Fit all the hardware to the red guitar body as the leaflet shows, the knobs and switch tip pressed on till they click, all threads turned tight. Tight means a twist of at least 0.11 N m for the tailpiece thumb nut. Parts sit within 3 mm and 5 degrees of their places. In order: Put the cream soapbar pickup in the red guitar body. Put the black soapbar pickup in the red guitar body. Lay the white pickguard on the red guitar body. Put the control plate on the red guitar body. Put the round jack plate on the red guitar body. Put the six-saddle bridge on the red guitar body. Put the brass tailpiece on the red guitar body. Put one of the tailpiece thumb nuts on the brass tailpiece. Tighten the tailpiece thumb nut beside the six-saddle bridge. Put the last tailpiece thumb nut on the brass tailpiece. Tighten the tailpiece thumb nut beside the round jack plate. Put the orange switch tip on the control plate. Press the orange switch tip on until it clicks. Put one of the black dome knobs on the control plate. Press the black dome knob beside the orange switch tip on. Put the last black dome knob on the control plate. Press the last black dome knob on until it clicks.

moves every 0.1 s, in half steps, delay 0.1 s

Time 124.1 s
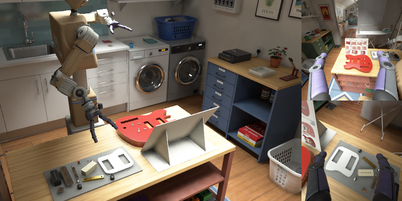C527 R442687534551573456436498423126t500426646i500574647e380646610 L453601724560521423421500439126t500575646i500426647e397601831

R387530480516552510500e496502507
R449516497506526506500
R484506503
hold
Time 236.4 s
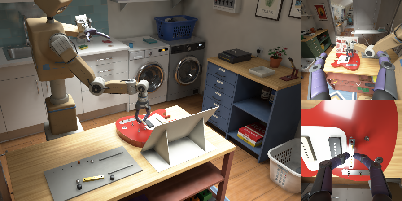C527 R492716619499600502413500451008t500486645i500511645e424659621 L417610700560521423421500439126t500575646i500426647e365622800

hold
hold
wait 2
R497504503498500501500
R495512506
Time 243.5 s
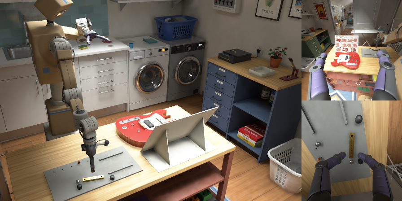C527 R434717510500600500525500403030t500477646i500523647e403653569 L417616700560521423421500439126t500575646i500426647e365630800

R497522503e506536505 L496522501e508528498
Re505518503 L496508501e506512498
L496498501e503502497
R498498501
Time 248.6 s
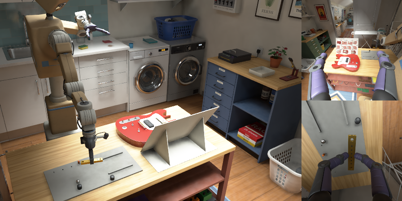C527 R434704510500600500526500403012t500485644i500513645e405642571 L417602700560521423421500439126t500575646i500426647e366616799

Re504484499
hold
hold
hold
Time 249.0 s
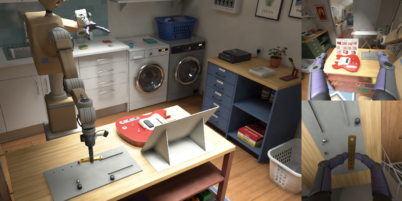C527 R434702510500600500525500403012t500485644i500513645e405638571 L417600701560521423421500439126t500575646i500426647e365614799

R506494525499506498500
R518494551501516496500
R529498575502524493500
R536502591502528493500
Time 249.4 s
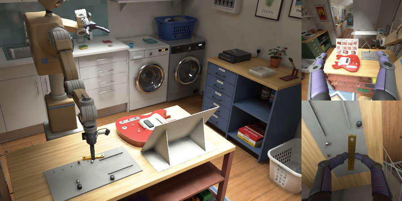C527 R436702515501600500520500402012t500485644i500513645e405643576 L417600700560521423421500439126t500575646i500426647e365614799

R541504605500534494500
R545504614500538494500
R549506619502540493500
R548508617502540493500
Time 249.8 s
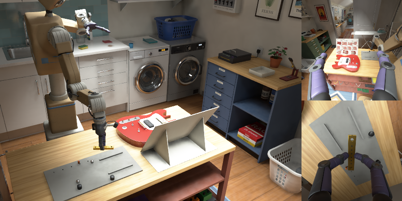C527 R446703537506600498495499400012t500485644i500513645e403654591 L418600701560521423421500439126t500575646i500426647e365614799

R548508617501540496500
R549506619501540498500
R549506619502542499500
R548508615502542501500
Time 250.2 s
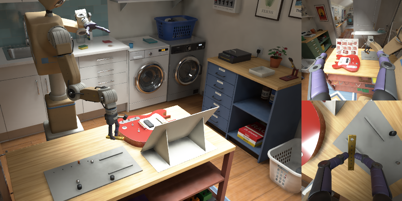C527 R459706566508600496462499407012t500485644i500513645e399659602 L417600701560521423421500439126t500575646i500426647e365614799

R548508615503542503500
R548508617505544503500
R548508615505546503500
R547508611506544505500
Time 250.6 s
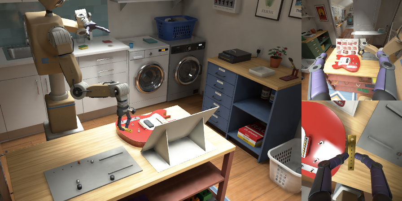C527 R469708588505600495438500421012t500485644i500513645e404658605 L418600701560521423421500438126t500575646i500426647e365614799

R543508598506540505500
R537512585506534505500
R525520559505524503500
R515526541504516501500
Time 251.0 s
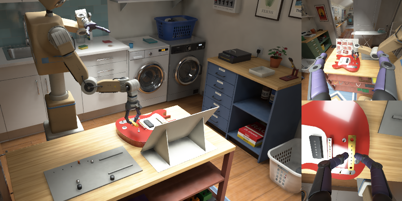C527 R479711609500600498418499443012t500485644i500513645e416655615 L418600701560521423421500438126t500575646i500426647e366614799

R504516520
R498502507
hold
hold
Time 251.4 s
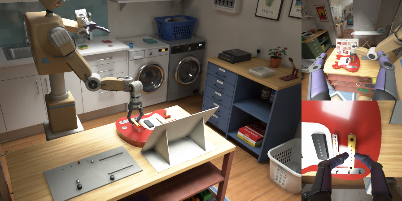C527 R481716615499600500414499449012t500484644i500513645e419653622 L417600701560521423421500439126t500575646i500426647e366614799

hold
hold
hold
hold
R499504498499502498500
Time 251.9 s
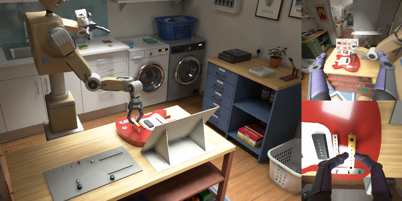C527 R481716615500600500414500449012t500484644i500513645e419653622 L417600701560521423421500439126t500575646i500426647e366614799

R501512498
R502510499
R498506501
R496506501
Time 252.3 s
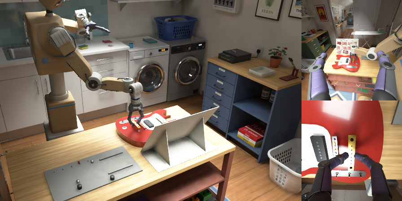C527 R482718614500600500413500450012t500484644i500513645e419653623 L417600701560521423421500439126t500575646i500426647e366614799

R496508501
hold
hold
hold
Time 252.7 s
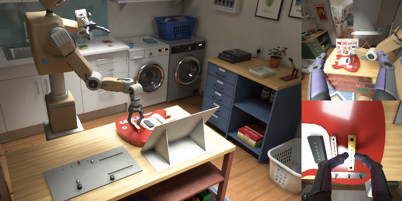C527 R482720614500600500413500450012t500484644i500513645e419653625 L417600701560521423421500439126t500575646i500426647e366614799

hold
R498502501
R498508501
R496510501
R496510501
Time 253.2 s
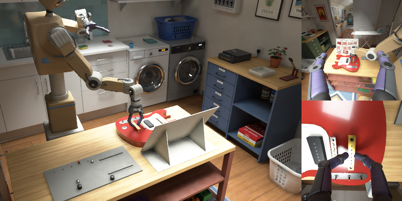C527 R482721614500600500413500450012t500484644i500513645e420652625 L417600701560521423421500439126t500575646i500426647e366614799

hold
hold
hold
R498498499t500510496i500486494
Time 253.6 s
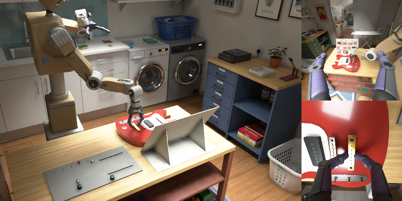C527 R482723615500600500413500450012t500484644i500513645e420652626 L417600701560521423421500439126t500575646i500426647e366614799

Rt500503499i500495498
Rt500499500i500501500
Rt500497500i500503500
Ri500502500
R496496501
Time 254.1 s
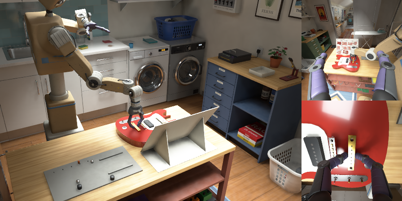C527 R482723614500600500413500450017t500482645i500516645e420652626 L417600701560521423421500439126t500575646i500426647e366614799

Ri500502500
Rt500499501i500503501
Rt500498501i500504501
Rt500498501
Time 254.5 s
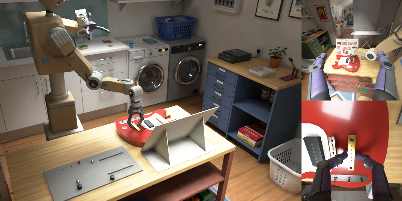C527 R482723615500600500413500450020t500481645i500517645e420652626 L417600701560521423421500439126t500575646i500426647e366614799

Rt500498501i500502501
hold
hold
Ri500501500
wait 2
R498474499
R498452499
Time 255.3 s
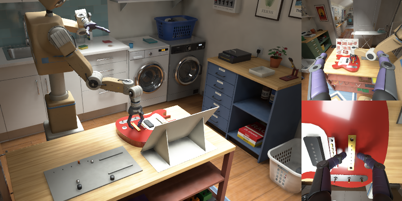C527 R482723615500600500413500450026t500478646i500521646e419652625 L417600701560521423421500439126t500575646i500426647e366614799

R498444499
R496448501
R496466501
hold
